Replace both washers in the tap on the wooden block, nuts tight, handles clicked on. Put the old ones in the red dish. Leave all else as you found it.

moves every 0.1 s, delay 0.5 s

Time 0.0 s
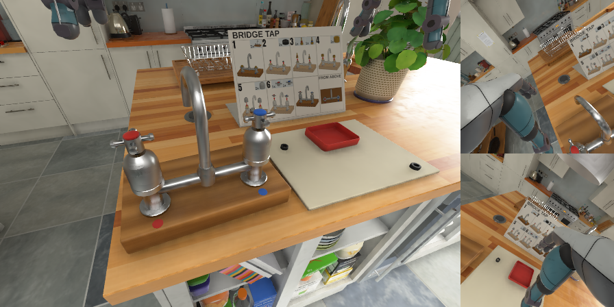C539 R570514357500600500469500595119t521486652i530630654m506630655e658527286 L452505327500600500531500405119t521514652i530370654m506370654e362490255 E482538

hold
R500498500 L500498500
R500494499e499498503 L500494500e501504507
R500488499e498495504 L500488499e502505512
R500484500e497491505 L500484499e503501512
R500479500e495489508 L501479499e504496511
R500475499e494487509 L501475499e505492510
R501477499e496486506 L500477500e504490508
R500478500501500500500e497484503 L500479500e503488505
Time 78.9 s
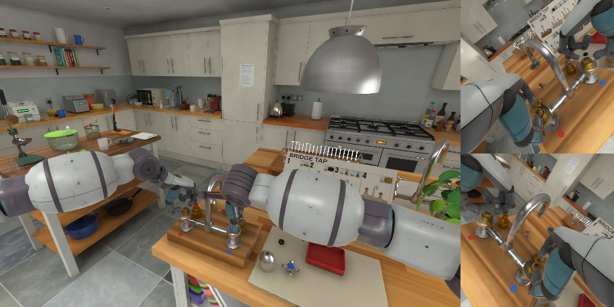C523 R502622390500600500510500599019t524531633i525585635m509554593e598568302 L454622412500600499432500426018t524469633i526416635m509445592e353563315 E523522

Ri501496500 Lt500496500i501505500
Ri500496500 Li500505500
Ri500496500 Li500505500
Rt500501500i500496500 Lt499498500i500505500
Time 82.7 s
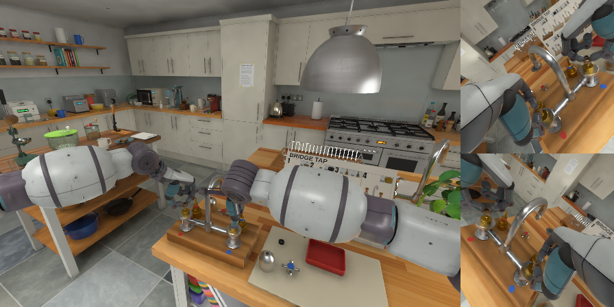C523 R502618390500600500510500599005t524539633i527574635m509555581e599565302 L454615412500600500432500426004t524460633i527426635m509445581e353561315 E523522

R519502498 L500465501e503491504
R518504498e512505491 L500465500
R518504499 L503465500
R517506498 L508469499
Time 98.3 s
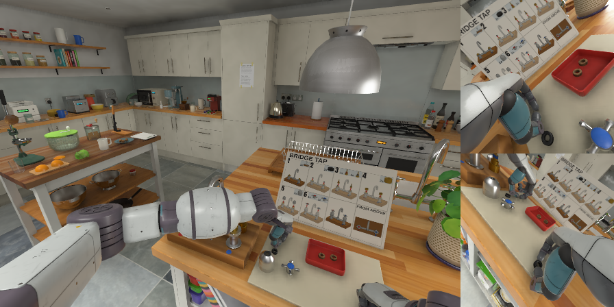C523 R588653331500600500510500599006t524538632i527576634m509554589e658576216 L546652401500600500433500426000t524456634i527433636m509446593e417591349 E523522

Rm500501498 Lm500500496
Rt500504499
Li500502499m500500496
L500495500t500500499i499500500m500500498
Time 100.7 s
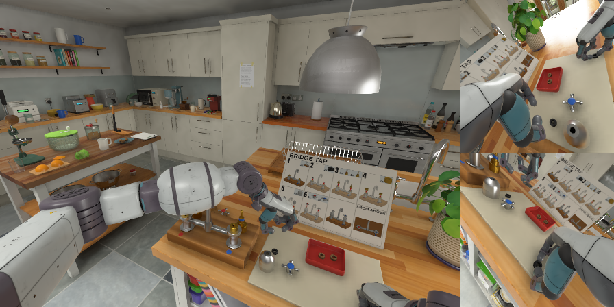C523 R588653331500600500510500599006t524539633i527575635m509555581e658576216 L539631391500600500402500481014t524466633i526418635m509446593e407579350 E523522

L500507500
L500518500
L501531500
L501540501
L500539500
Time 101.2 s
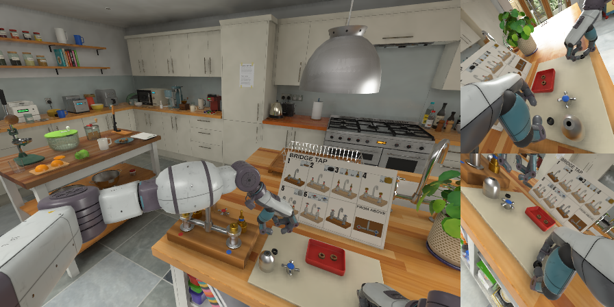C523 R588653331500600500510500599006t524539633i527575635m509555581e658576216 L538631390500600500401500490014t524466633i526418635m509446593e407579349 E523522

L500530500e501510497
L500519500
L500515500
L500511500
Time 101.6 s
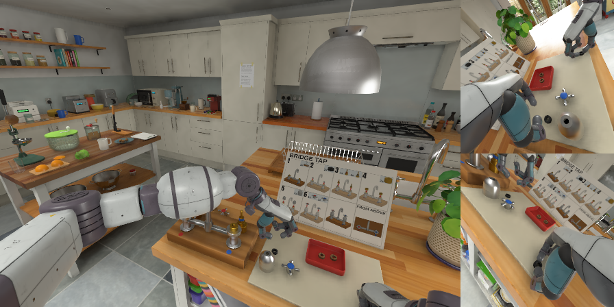C523 R588653331500600500510500599006t524539633i527575635m509555581e658576216 L538637390500600500400500490014t524466633i526418635m509446593e407582349 E523522

L500506500
hold
hold
L500501500i500500501
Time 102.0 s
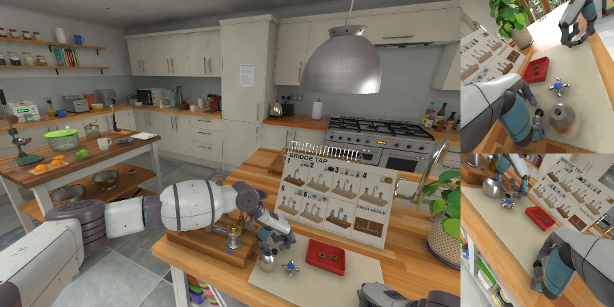C523 R588653331500600500510500599006t524539633i527575635m509555581e658576216 L538650390500600500401500490014t524466633i526418635m509446593e408587347 E523522

Lt500498500
Lt500495500i500504501
hold
Li500504501
Li501505500
Lt500499500
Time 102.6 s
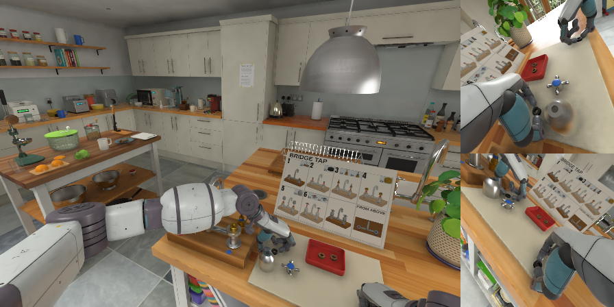C523 R588653331500600500510500599006t524539633i527575635m509555581e658576216 L538652390500600500401500490014t524466633i526418634m509446593e408588347 E523522

Lt500503500i500501500
Lt500500499i500501499m500500498
Li500502499m500501496
Lt500497499i500503499
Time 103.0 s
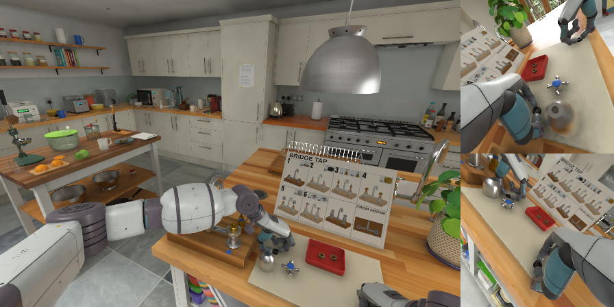C523 R588653331500600500510500599006t524539633i527575635m509555581e658576216 L538652390500600500401500490007t524461633i526422635m509446593e408588347 E523522

Lm500500496
Li500503500m500500496
Lm500500496
R500501500 L500500500m500500496
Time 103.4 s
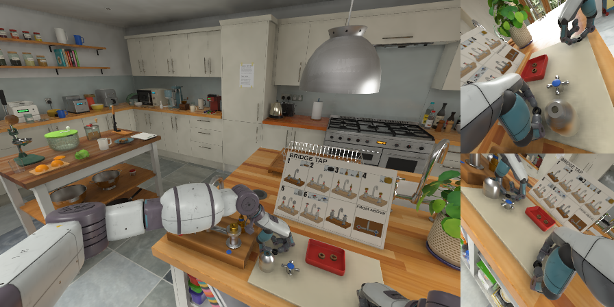C523 R588653331500600500510500599006t524539633i527575635m509555581e658576216 L538652390500600500401500490008t524462633i526423634m509445592e408588347 E523522

R500499500 L500497501t501497499m500500496
R500495500 L500492501i501503499
R500491500 L500482500m500499498
R500488500t502503499i501496498 L500475499
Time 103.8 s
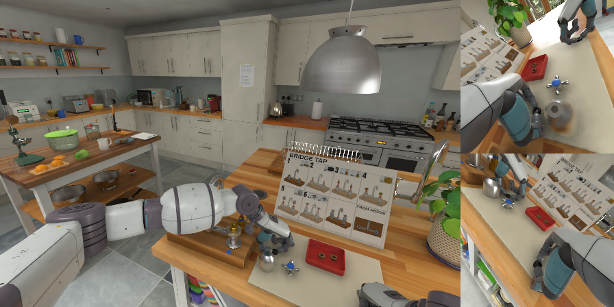C523 R588653331500600500510500599006t524539633i527575635m509555581e658576216 L538652390500600500401500490006t524462633i527424634m509446586e408588347 E523522

R500486500 L500470500
R500484500 L500467500e499484504
R497482503 L500465500e499482505
R492482506 L500465500
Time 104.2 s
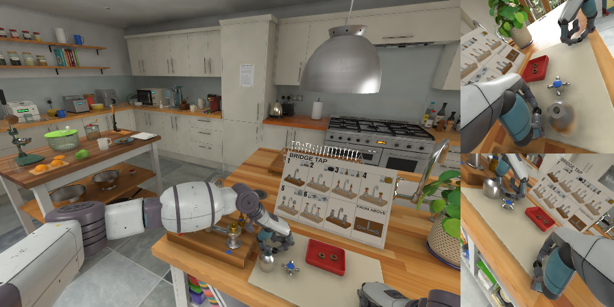C523 R588652330500600500510500599006t524539633i526575635m509555581e658576216 L538650390500600500401500490006t524461633i527424635m509446582e408588347 E523522

R488485508 L500467500
R486487510e497495519 L500465501
R484490511 L500466501
R482492512 L500466500
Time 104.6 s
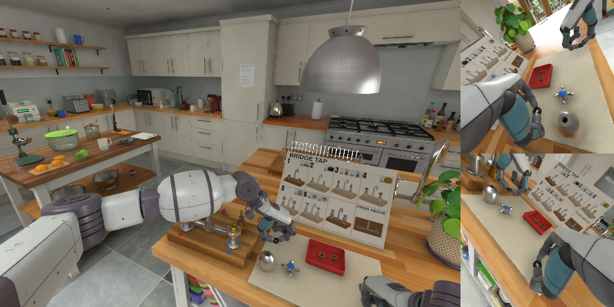C523 R588646331500600500510500599006t525539633i527575635m509555581e659574216 L538637390500600500401500490006t524461633i527424635m509445581e407583348 E523522

R481494513 L501465500
R481494514 L501465500e502483504
R480495514 L500465500e502482504
R481495513 L499466500e502483503
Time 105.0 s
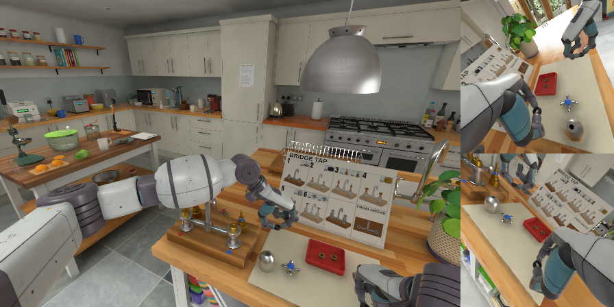C523 R583639334500600500510500599006t525539633i527575635m509555581e658572221 L538623390500600500401500490006t524461633i527424635m509445581e407577350 E523522

R481495513 L498466501e502485503
R481494513 L496466502e500485502
R480495513 L488472503499497500500
R481494513 L479478506499494500500
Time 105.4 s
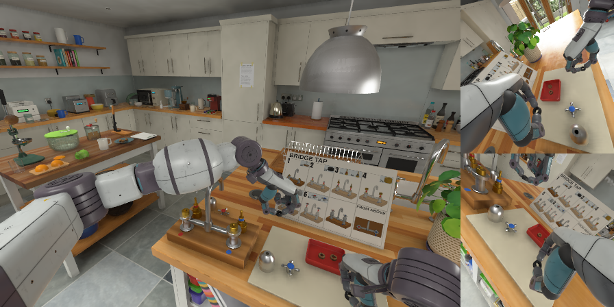C523 R575637339500600500510500599006t525539633i527575635m509555581e656572230 L538608390500600500401500490006t524461633i527424635m509445581e407571351 E523522

R480494513 L471486508499492500500
R480494513 L467491509500492500500
R481494513 L466493509500492500500
R481495513t499503499 L466495508500492500500e472494488
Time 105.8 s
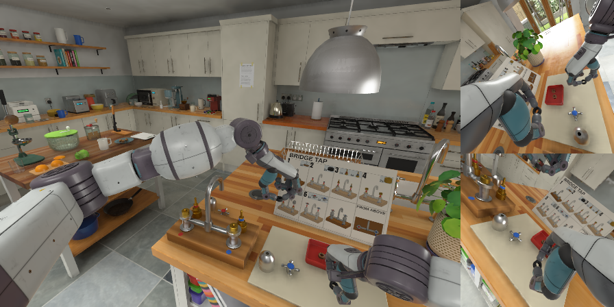C523 R567634345500600500510500599006t525539633i527575635m509555581e652573240 L537594390500600500401500490006t524461633i527424635m509445581e407564352 E523522

R481495513 L467495508500492501500e473493487
R481494513 L467495509500491501500e474494487
R481494513 L467494509500491500500e475495487
R482496512 L468496508500492500500
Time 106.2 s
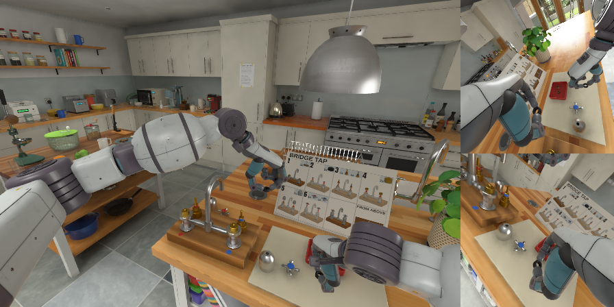C523 R559632350500600500510500599006t525539633i527575635m509555581e648573250 L525589393500600500402500479006t524461633i527424635m509445581e399561350 E523522

R489496508 L480496506
L493498502
R501501500
hold
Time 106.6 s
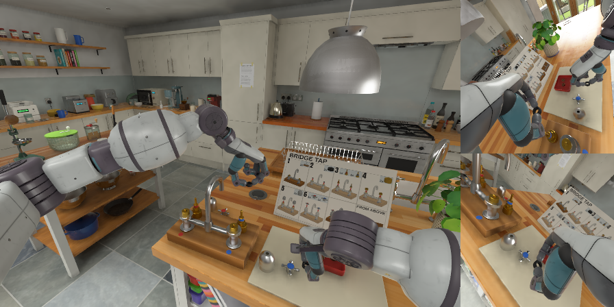C523 R551629356500600500510500599006t524539633i527575635m509555581e643573259 L511586397500600500406500467006t524461633i527424635m509445581e388559345 E523522

hold
hold
hold
R499500500 L499501500
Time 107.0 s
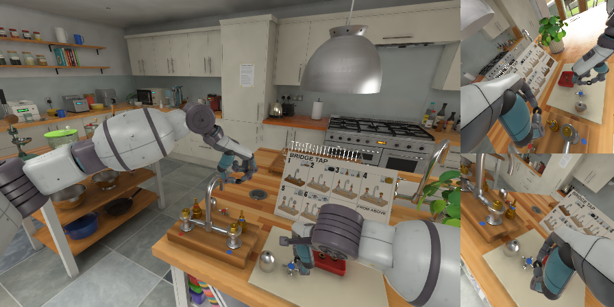C523 R548628358500600500510500599006t524539633i527575635m509555581e640573264 L504585399500600500408500462006t524461633i527424635m509445581e382558341 E523522

hold
L500500500
hold
hold
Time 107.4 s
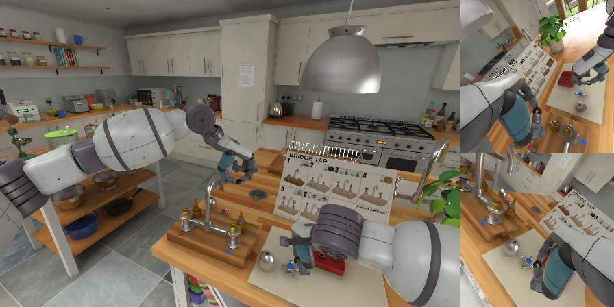C523 R548628358500600500510500599006t524539633i527575635m509555581e640573264 L504585398500600500408500462006t524461633i527424635m509445581e382558341 E523522

R492498506 L486498504500496500500
R484495511 L473496507500493500500
R479493514 L465494509500491500500
R479494513 L465495509500491500500
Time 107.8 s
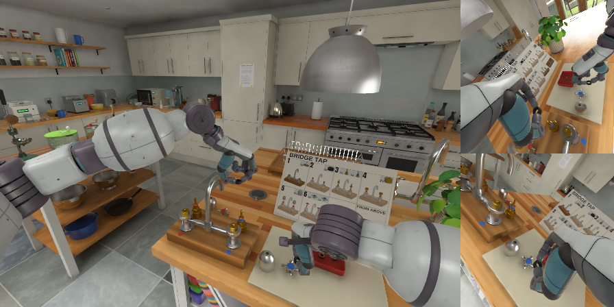C523 R547628358500600500510500599006t524539633i527575635m509555581e640573264 L504585399500600500408500462006t524461633i527424635m509445581e381558341 E523522

R481495513 L466494509500492500500
R482495513 L468494509500492500500e481493485
R482494513 L468494509500492500500
R481494513t501503499 L467494509500492500500
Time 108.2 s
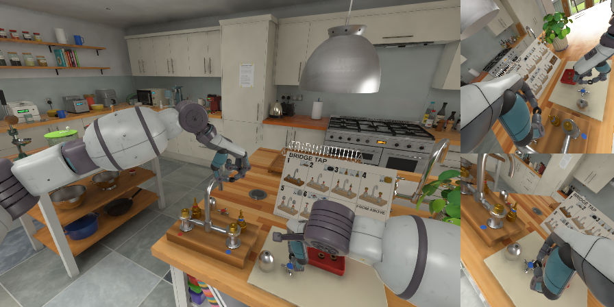C523 R543627361500600500510500599006t524539633i527575635m509555581e637573267 L497584400500600500410500456006t524461633i527424635m509445581e378557339 E523522

R480495512 L466496508500491500500
R481494513 L465494509500491500500
R481493513 L466494509500492500500
R481494513 L467495509500492501500
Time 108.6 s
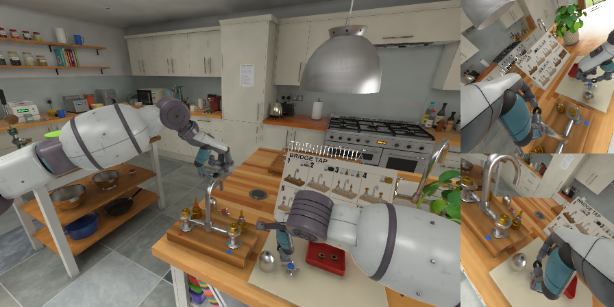C523 R536625367500600500510500599006t524539633i527575635m509555581e631573275 L483582404500600500416500446006t524461633i527424635m509445581e370556333 E523522

R481495513 L468498508500491501500
R481495514 L470502508500491500500
R481495513 L477515506500494500500
R481494513 L486527503
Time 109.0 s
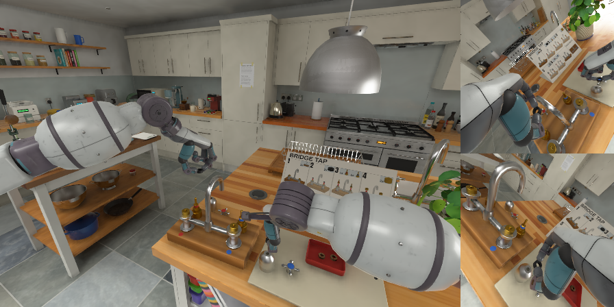C523 R528623372500600500510500599006t524539633i527575635m509555581e625572283 L469580408500600500424500436006t524461633i527424635m509445581e363554326 E523522

R481494513 L494534501e493502492
R481494514 L499535501
R482494513 L501534500
R481494513 L500536499
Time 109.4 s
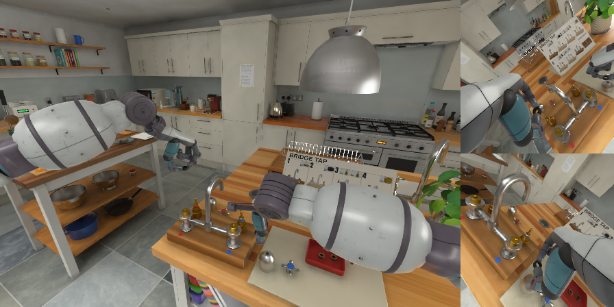C523 R520621378500600500510500599006t524539633i527575635m509555581e617571289 L457580411500600500432500427006t524461633i527424635m509445581e357554321 E523522

R481495513 L499534500
R481496513 L499535500
R484500510 L500535500
R489505508 L500535500
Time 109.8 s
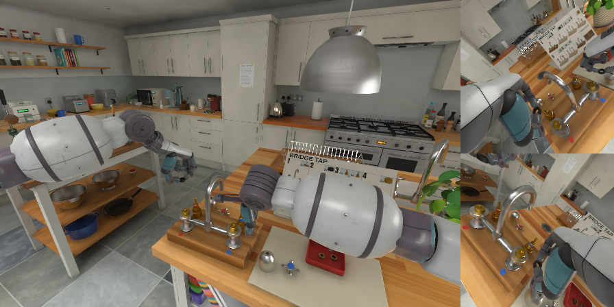C523 R512618383500600500510500599006t524539633i527575635m509555581e610569295 L454593412500600500432500426006t524461633i527424635m509445581e354555317 E523522

R493511505 L500531500
R497513503 L500526499
R499509501 L500515500
R500503500
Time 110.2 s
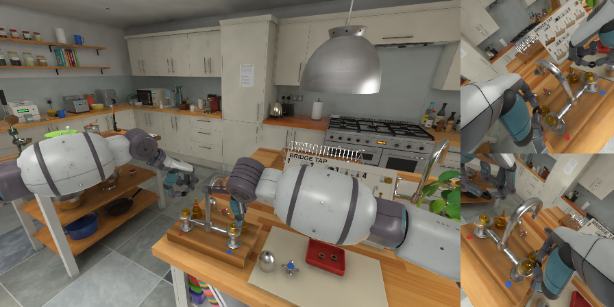C523 R504616389500600500510500599006t524539633i527575635m509555581e602567301 L454608412500600500432499426006t524461633i527424635m509445581e353558316 E523522

hold
hold
hold
hold
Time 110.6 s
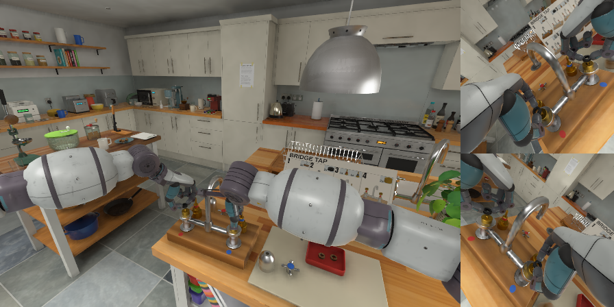C523 R502620390500600500510500599006t524539633i527575635m509555581e598569302 L454620412500600499432499426006t524461633i527424635m509445581e353561316 E523522

L501500500
R501500500
hold
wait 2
L501500500
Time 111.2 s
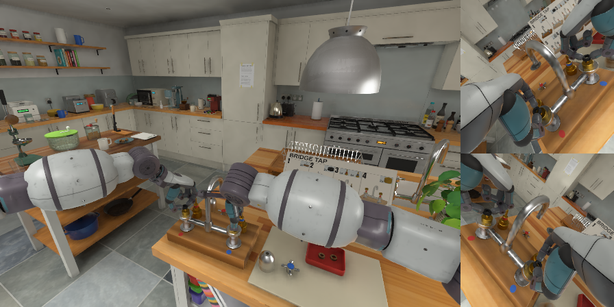C523 R502621391500600500510500599006t524539633i527575635m509555581e598569302 L454620412500600500432500426006t524461633i527424635m509445581e353561316 E523522

R500501501 L502501500
R500504500 L502504500
R500507500 L500507500
R500509500 L500509500
R500509500 L500509500
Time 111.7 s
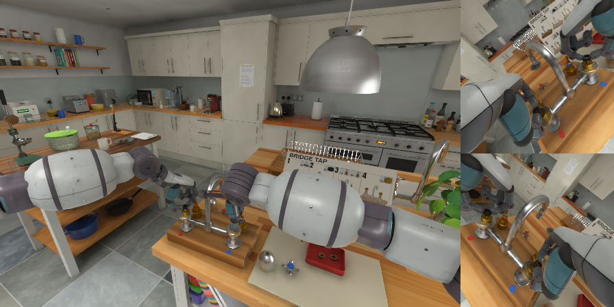C523 R502621391500600500510500599006t524539633i527575635m509555581e598569302 L454620412500600500432500426006t524461633i527424635m509445581e353561316 E523522

R500506500 L500506500
R500503500
hold
L500502500
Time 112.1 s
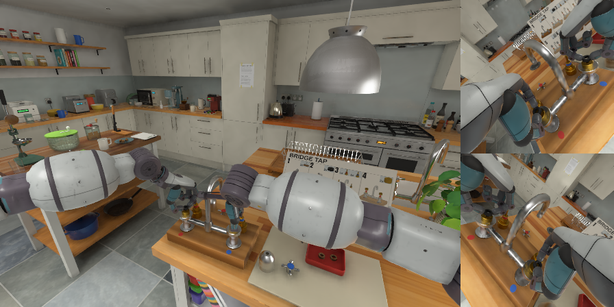C523 R502622391500600500510500599006t524539633i527575635m509555581e598570302 L455622412500600500432500426006t524461633i527424635m509445581e353562316 E523522

Rt501502499i500498499 Lt501498500
Rt500501500i500499500 Lt500499500i500501500
Rt500499500i500501500 Lt500501500i500499500
hold
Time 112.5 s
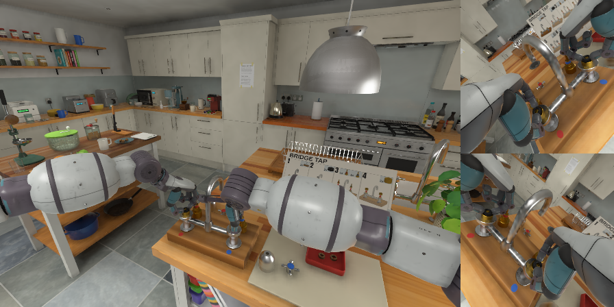C523 R502624391500600500510500599006t524539633i527575635m509555581e598571302 L455624412500600500432500426006t524462633i527425634m509445581e354562316 E523522

Rt500499500i500501500 Lt500501500i500499500
Rt500499500i500501500 Lt500501500i500498500
Rt500496500i499504500 Lt500504501i499496501
Rt500494500i499508500m500499503 Lt500505501i499495501
Rt501494501i499508501m500499507 L500501500t500506501i499495501
Rt500498501i499504501m500500508 Lt501503500m500500501
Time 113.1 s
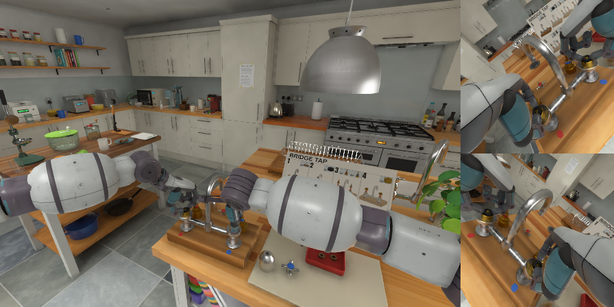C523 R502624391500600500510500599008t524538633i527576634m509555581e598571302 L455624412500600500432500426008t524463632i527424634m509445581e353562316 E523522

R500498500t500501500i500500501m500500507 L500498500t501499500i500499500m500501506
R500492500i500499500m500500505 L500492500t500498500m500500507e499494500
R500485500 L500485500m500500507
R500476500 L500476500m500500506
R500471500 L500471500i499500500
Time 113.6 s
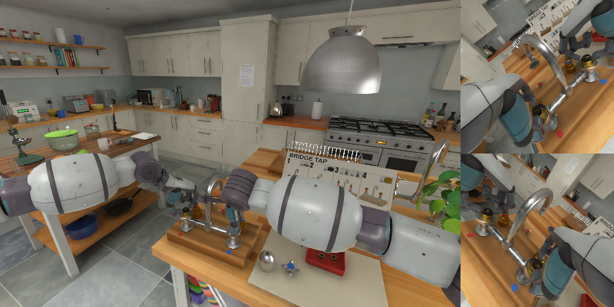C523 R502625391500600500510500599017t524532633i526584635m509554586e598571302 L455624412500600500432500426016t524468633i526418635m509445581e353562316 E523522

R500472500 L500472500
R500478499 L500477500
R500487500 L500487500
Lm500500501
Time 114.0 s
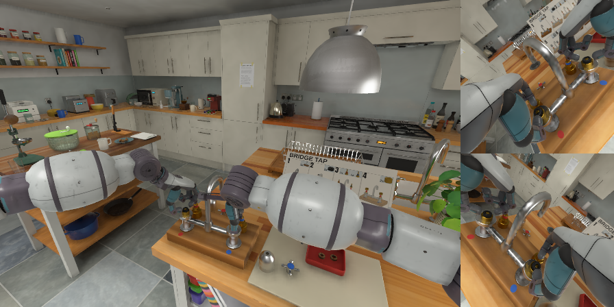C523 R502621390500600500510500599015t524533633i526583635m509554592e598570302 L455621412500600500432500426015t524467633i526418635m509445588e353560316 E523522

hold
hold
Li500499501
Lt500503505i499495507m499500505
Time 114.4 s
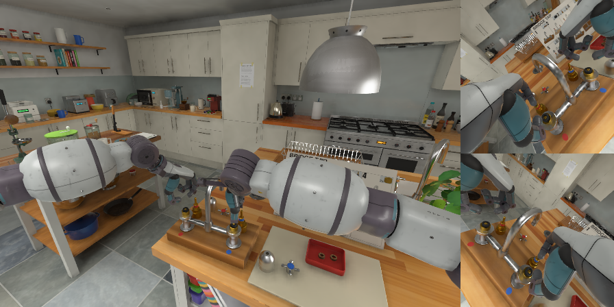C523 R502611391500600501510499599015t524533633i526583635m509554592e598564303 L455610412500600500432500426014t524466633i526418635m509446592e353558316 E523522

Lt500516515i499480517m499496524
Lt500532519i501464518m497469550
Lt501540513i503465510m498441552
Lt499531504i506475501m499431534
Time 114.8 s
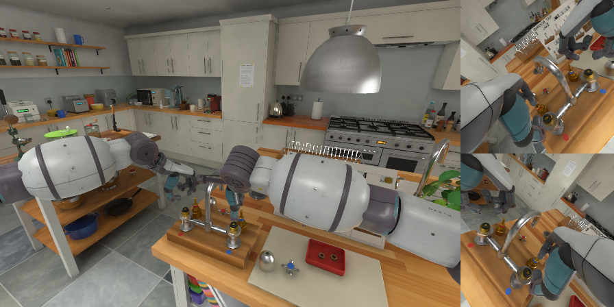C523 R502609390500600500510500599015t524533633i526583635m509554592e598563303 L455609412500600500432500426014t524466633i526418635m509446593e353558316 E523522

Lt497516499m500461512
Lm500478500
hold
Lt499501500m500493499
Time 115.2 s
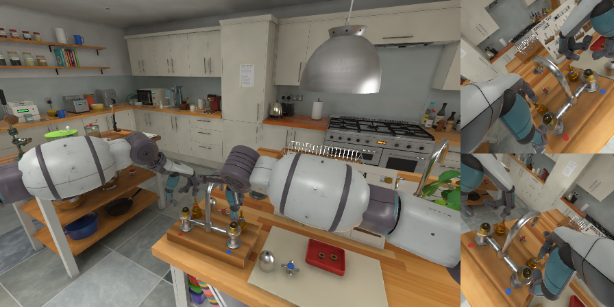C523 R502609390500600500510500599015t524533633i526583635m509554592e598563303 L455609412500600500432500426060t524490651i525387655m506431634e353558316 E523522

Rt501497505i499505507m499500506 Lt500501500
Rt501485516i499519517m499504525
Rt501472520i501536518m497529550
Rt500464514i503535510m497567553
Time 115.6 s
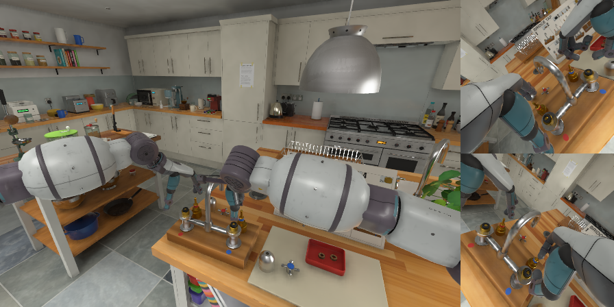C523 R502609390500600500510500599015t524533633i526583635m509554592e598563303 L455609412500600500432500426119t522513652i530370654m506372654e353558316 E523522

Rt498468503i506525501m499563534
Rt497481498m501544511
Ri502504499m501520500
hold
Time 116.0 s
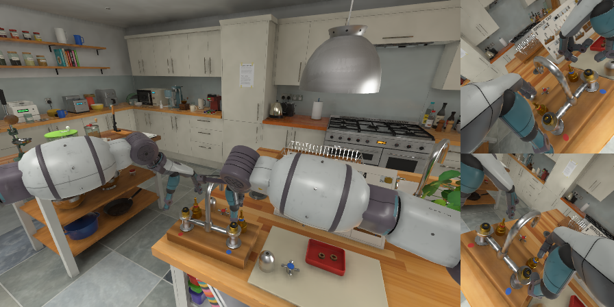C523 R502609390500600500510500599032t525524645i524597649m508555610e598563303 L455609412500600500432500426119t521514652i530370654m506369654e353558316 E523522

hold
hold
hold
R500497501t500504501i500496501m500499500 L501497501t500495501i500503501m500501500
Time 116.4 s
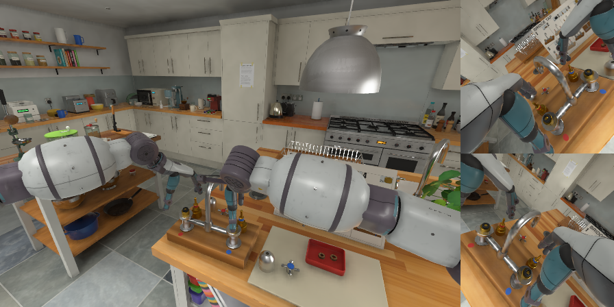C523 R502609390500600500510500599119t522488652i530629654m506623656e598563303 L455609412500600500432500426119t522514652i530370654m506369654e353558316 E523522

R501494502500499500500t500508501i500493501m500496500e499501500 L502495503500501500500t500491501i500507501m500505500
R501492503500498500500t500511501i500490501m500493500 L502493503500502500500t500489501i500510501m500508500
R501494503500498500500t499511500i500490500m500490500 L501494503500502500500t500489500i500510500m500510500
R502495504500497500500t499510500i500490500m500489500 L501494504500503500500t500489500i500510500m500510500
R502495505500496500500t500510500i500490500m500489500 L502495504500504500500t499489500i500510500m500511500
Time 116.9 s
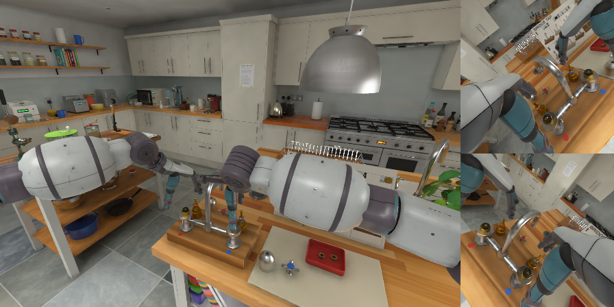C523 R502609390500600500510500599119t522487652i530630654m506630655e598563303 L455609412500600500432500426119t522514652i530370654m506369654e353558316 E523522

R503496507500495500500t500511500i500490500m500489500 L503496506500505500500t499489500i500510500m500511500
R503498507500494500500t500511500i500490500m500489500 L504497507500506500500t500489500i500510500m500511500
R503498508500493500500t500511500i500489500m500489500 L504498507500507500500t500489500i500511500m500511500
R503498508500493500500t500510500i500489500m500489500 L503498507500507500500t500489500i500511500m500511500
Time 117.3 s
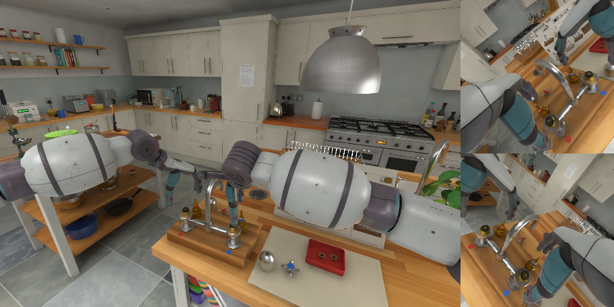C523 R502606392500600500507500600096t521501653i530615655m506619655e598562303 L455606413500600500430500428095t522498653i530384655m506381654e354558317 E523522

R503498508500493501500t500509500i500489500m500489500 L503498507500507500500t500491500i500511500m500511500
R503498508500493501500t500509500i500489500m500489500 L504498508500507500500t500492500i500511500m500511500
R504498508500493500500t500509500i500495500m500489500 L504499508500507500500t500492500i500506500m500511500
R504498509500493500500t500508500i500495500m499495500 L504499508500507500500t500493500i500506500m500505500
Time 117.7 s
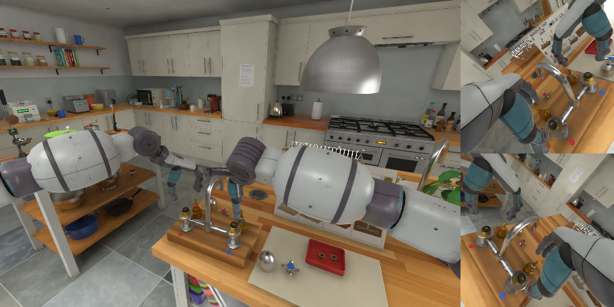C523 R503605394500600500500500600073t521513653i529604655m506607655e599562303 L457605415500600500425500434072t521486653i530396655m506393654e356559319 E523522

R503499509500493500500t500502500i500496500m499495500 L504499507500507500500t500498500i500504500m500505500
R503499509500493501500t500503500m500496500 L504499508500507500500t500498500m500504500
R503500508500493501500t500502499i500497499m500497499 L503499508500507500500i500502500m500502500
R503500507501493500500t500501500i500499500m500499500 L504500507500507500500t501500500m500501500
